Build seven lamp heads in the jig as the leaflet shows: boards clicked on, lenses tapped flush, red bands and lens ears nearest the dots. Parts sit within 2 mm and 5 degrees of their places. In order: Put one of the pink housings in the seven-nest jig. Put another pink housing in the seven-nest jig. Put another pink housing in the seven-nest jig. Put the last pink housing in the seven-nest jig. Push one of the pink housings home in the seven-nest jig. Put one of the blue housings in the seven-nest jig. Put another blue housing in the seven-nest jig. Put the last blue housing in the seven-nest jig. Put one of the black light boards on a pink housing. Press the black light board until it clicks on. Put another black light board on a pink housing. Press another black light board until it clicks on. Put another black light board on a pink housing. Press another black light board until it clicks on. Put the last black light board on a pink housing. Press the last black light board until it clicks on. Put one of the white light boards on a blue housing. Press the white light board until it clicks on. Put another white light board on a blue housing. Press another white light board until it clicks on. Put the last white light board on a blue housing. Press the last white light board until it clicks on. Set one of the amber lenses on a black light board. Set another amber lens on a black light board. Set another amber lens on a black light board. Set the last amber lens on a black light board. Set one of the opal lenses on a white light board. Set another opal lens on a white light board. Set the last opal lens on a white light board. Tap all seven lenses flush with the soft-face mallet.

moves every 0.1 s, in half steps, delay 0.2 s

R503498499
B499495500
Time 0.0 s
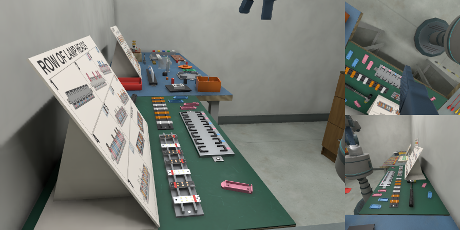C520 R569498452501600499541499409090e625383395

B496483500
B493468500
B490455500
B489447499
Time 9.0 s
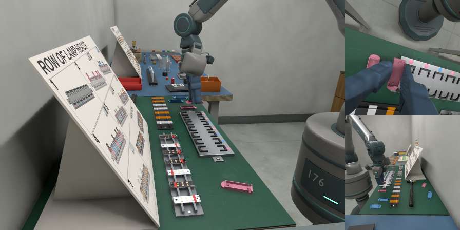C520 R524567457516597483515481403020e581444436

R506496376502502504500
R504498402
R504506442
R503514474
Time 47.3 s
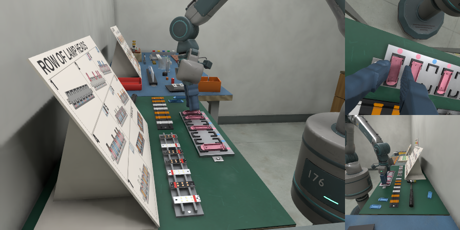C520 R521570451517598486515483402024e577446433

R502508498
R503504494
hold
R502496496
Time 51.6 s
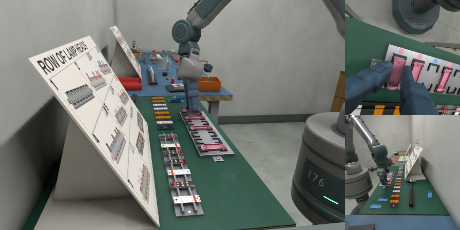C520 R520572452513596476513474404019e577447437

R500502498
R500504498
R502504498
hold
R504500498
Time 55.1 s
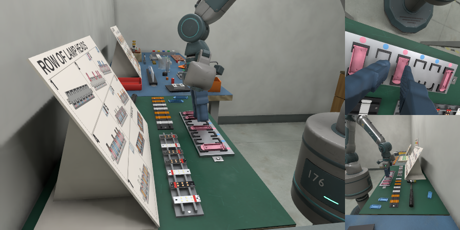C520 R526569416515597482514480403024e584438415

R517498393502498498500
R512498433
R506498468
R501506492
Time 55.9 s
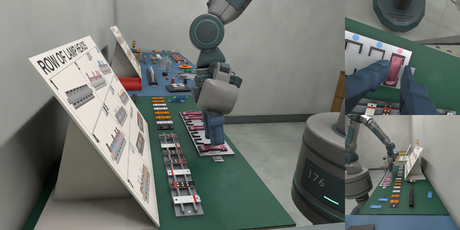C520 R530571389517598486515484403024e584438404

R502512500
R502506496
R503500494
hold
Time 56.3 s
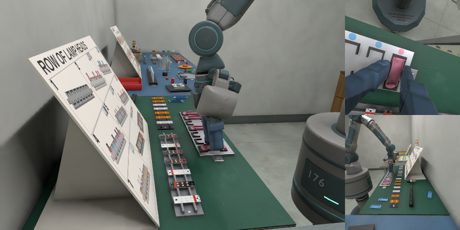C520 R530574389517598486515484403024e582439404

hold
R502498502
R502496504
R502484504
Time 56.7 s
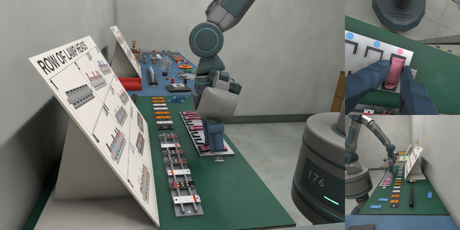C520 R530574388517598486515484403024e582439404

R502474502
R502478500
hold
hold
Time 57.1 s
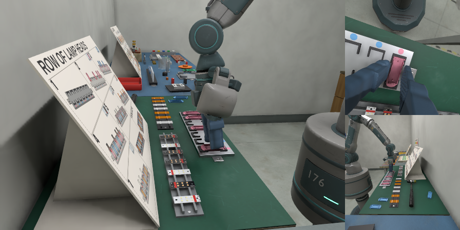C520 R530571389517598486515484403024e584438404

hold
R502504500
R502510500
R502516500
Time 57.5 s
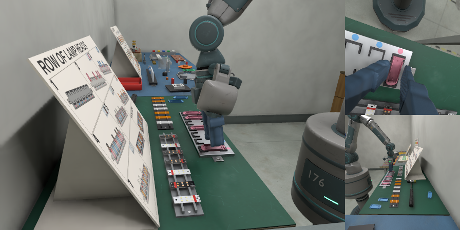C520 R530570389517598486515484403024e584438404

R502516500
hold
hold
hold
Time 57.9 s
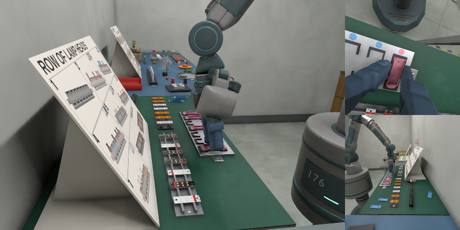C520 R530573389517598486515484403024e582439404

R502498500500500500493
hold
R502498500
hold
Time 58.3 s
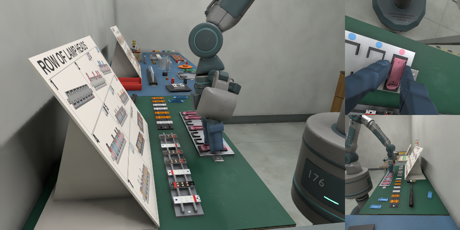C520 R530574389517598486515484403024e582440404

hold
hold
R502496500
R502492500
R502488500
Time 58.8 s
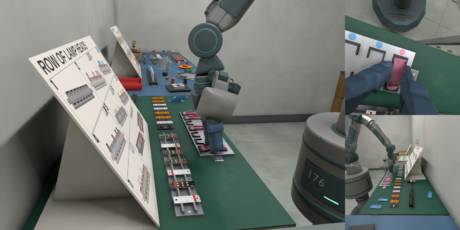C520 R530574389517598486515483403019e582440404

R502488500
R502490498
hold
hold
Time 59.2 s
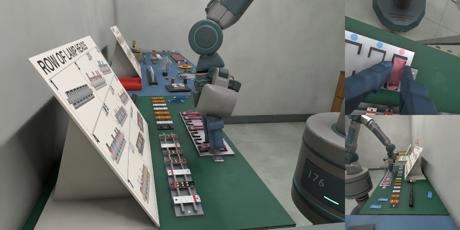C520 R530572390517598486515483403019e583439404

R502498500
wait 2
R502496500
R502494500494502501500
R500494500484504502500
R500496500480504502500
R500498500486502503500
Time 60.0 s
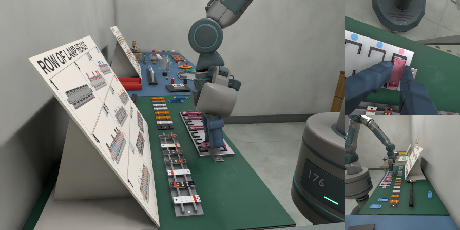C520 R530572389517597485515482403019e583439405

hold
hold
hold
hold
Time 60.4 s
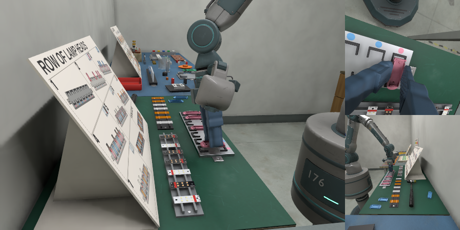C520 R529571389515596475513473405019e583439408

R502500500
R502504500
R502506500
R502506500
hold
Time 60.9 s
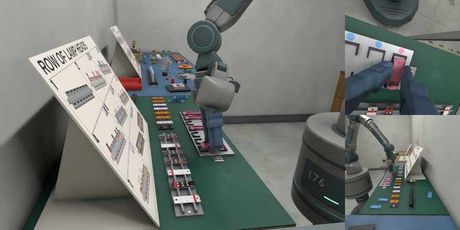C520 R529572390515596475514473405019e583439408

R504500498
R504498496
R506498496
hold
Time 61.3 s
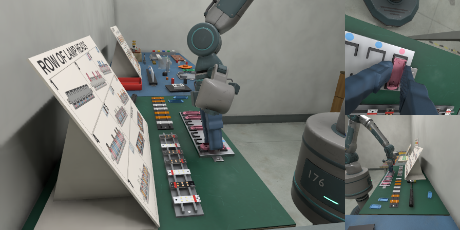C520 R529573389515596475514473405019e582439408

R504500498
R502502500
hold
hold
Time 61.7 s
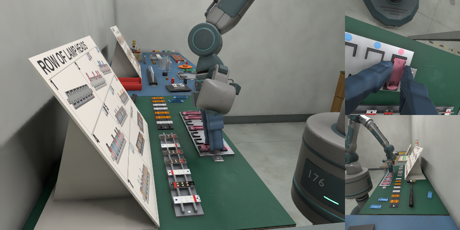C520 R530573389515596475514473405019e582439407

hold
R502498500500500500505
hold
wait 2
R502496500
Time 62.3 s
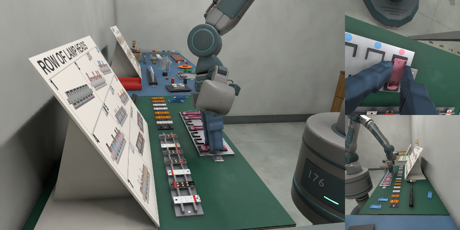C520 R530574389515596475513473405020e582439408

R502494498
R502488498
R502478498
R502472498
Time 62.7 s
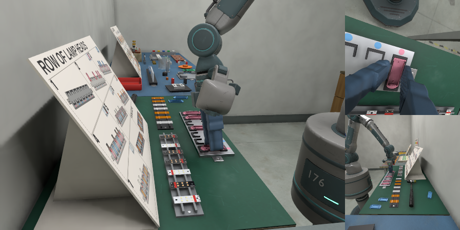C520 R530573389515596475513473405024e582439408

R502478498
hold
hold
hold
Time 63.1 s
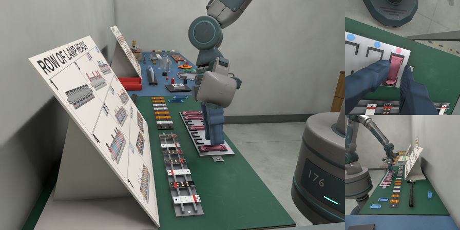C520 R530569389515596475513473405024e585438408

R497486510502516498503
R492476524504538496500
R483478546508566492500
R474490566509588487500
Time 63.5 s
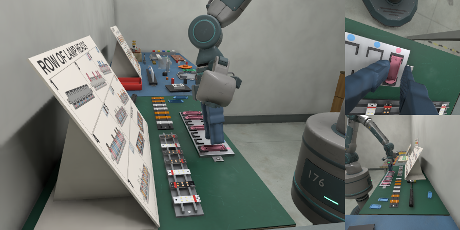C520 R529569389515596475510473404025e585437408

R460498591507602484500
R449498610505606483500
R429498628501604483500
R411498638501604483500
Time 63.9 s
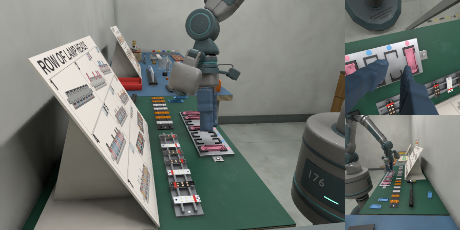C520 R524566402508596474453480414027e586437414

R389500642497604485500
R373498644494604486500
R360498639491604489500
R353498630489604491500
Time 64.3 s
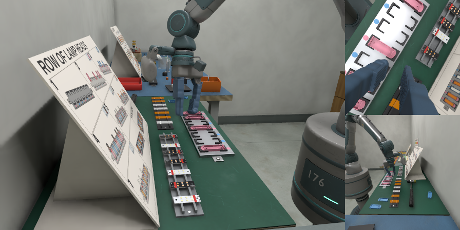C520 R505566430499596471405490470027e577445427

R348498618486604495500
R348498605485604498500
R352498584486604502500
R360498563486604505500
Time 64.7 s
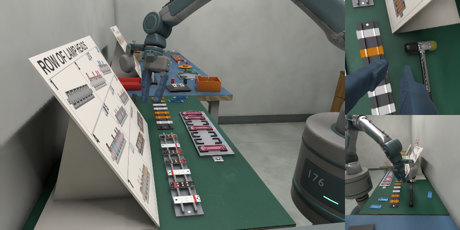C520 R475566457485594468410500543027e563463442

R377496541486604509500
R395496528487602513500
R419494519492594514500
R440496513493580513500
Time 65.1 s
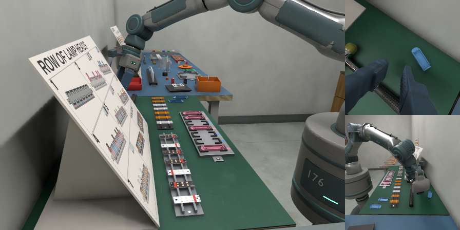C520 R444567473462590480471509595027e552482447

R466500505498552512500
R484506500501526508500
hold
R499498496500502502500
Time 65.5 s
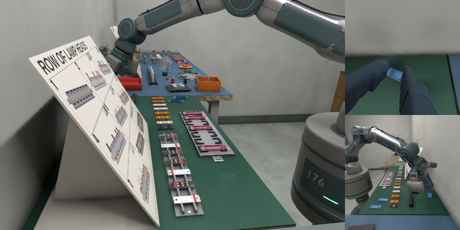C520 R434568476450587498519512597027e551482443

R502496498500500500500
hold
hold
hold
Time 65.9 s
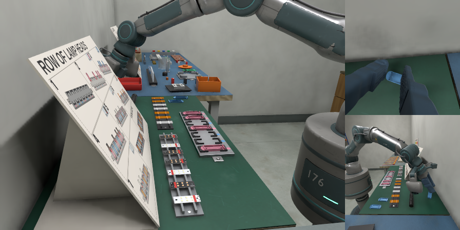C520 R433568476449586500521512597027e550482443

hold
R503496497
hold
hold
R504496499
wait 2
R504502499
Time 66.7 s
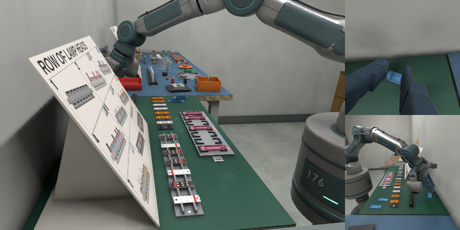C520 R433568476450586500521512597027e550482443

R506510501
R506520501
R504524501
R504522499
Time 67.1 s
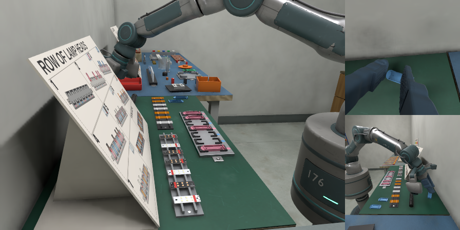C520 R434571476450586500521512597027e550483443

R503514497
R511504493
R519500485
R530496477
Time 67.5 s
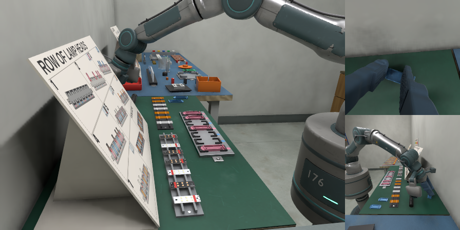C520 R434574476450586500521512597027e550484443

R538496471
R544496467
R542496468
R533496474
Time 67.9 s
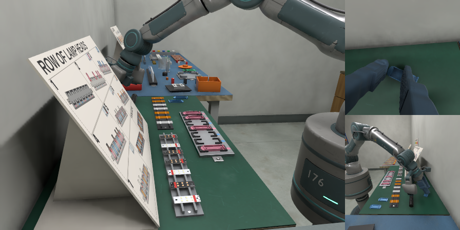C520 R441575470449586500521512597027e554475440

R523498482
R510494491
R503490497
R500482502
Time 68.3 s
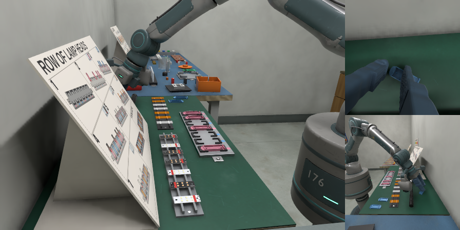C520 R446574466449586500521512597027e556470438

R502478502
R502482500
hold
hold
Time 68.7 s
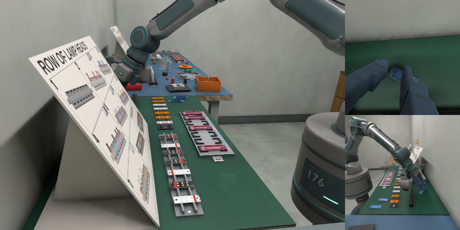C520 R445571467450586500521512597027e557469438

hold
R502480500
R502466500502496500500
R502468500505480493500
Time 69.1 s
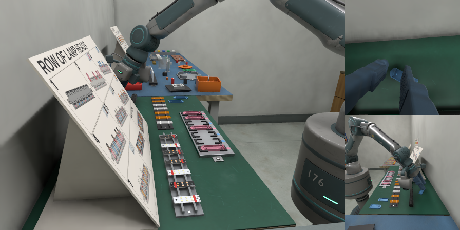C520 R445571466450586500521512597027e557469438

R502484500511460483500
R498496502518436477500
R496496504526418474500
R498498504535408478500
